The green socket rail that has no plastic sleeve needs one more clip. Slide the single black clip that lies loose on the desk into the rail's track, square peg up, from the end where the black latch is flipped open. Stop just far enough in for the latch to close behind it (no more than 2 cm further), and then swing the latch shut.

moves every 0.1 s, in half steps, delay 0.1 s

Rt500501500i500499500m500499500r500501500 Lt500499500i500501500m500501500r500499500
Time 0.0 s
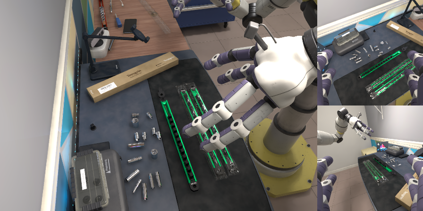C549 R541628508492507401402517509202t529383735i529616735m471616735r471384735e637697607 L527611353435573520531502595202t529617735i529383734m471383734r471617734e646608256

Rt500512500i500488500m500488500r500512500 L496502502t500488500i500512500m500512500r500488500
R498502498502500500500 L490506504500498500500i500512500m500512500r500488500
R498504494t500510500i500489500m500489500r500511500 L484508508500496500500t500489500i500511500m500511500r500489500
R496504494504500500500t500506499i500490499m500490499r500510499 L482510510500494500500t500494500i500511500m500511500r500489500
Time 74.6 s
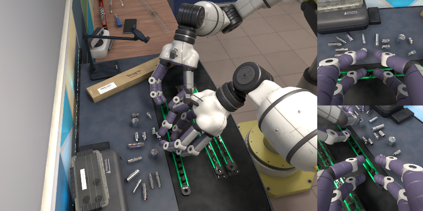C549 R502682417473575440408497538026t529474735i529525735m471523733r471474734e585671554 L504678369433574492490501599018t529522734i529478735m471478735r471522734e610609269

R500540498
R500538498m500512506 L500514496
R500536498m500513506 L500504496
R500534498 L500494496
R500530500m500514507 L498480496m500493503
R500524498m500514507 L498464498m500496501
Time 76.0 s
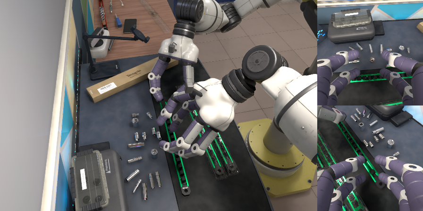C549 R502676417475576439408500538026t529474735i529525735m471538740r471474734e583669553 L503658360433574493490500599060t529543734i529458735m471458735r471542734e619600263

R543444553e498498538
R545452557e501502540
R539460550e500500534
R524472534e498496520
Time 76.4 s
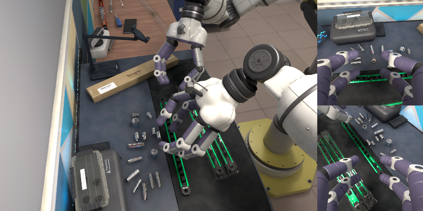C549 R510663427474575439408499539058t529458735i529541735m471542735r471459734e582669560 L503656358433574493490500599060t529543734i529457735m471458735r471542734e620599263

R514482520
R508494510 L500502500
hold
hold
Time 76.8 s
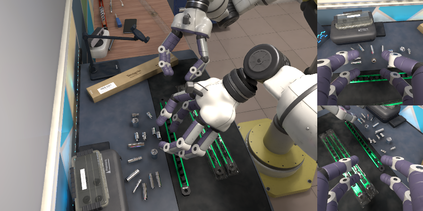C549 R514658432474575439408500538059t529457735i529542735m471543735r471457734e582668563 L503656358433574493490500599060t529543734i529457735m471458735r471542734e620599263

hold
hold
hold
hold
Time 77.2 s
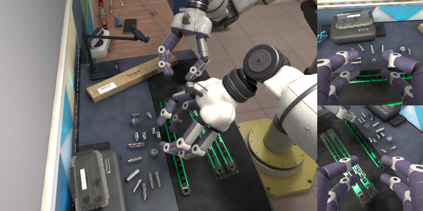C549 R514658432475576439407500538059t529457735i529542735m471543735r471457734e582668563 L503656358433574493490500599060t529543734i529457735m471458735r471542734e620599263

hold
hold
hold
hold
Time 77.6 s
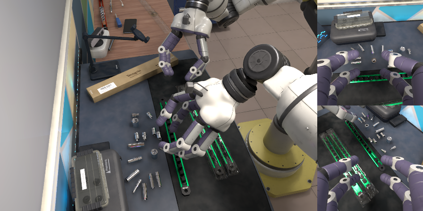C549 R514658432475576439407500538059t529457735i529542735m471543735r471457734e582668563 L503656358433574493490500599060t529543734i529457735m471458735r471542734e620599263

hold
hold
hold
hold
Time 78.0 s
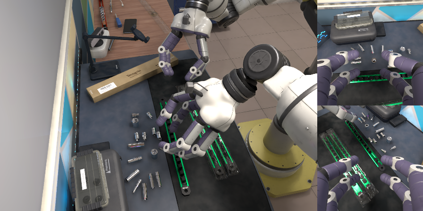C549 R514658432475576439407500538059t529457735i529542735m471543735r471457734e582668563 L503656358433574493490500599060t529543734i529457735m471458735r471542734e620599263

done
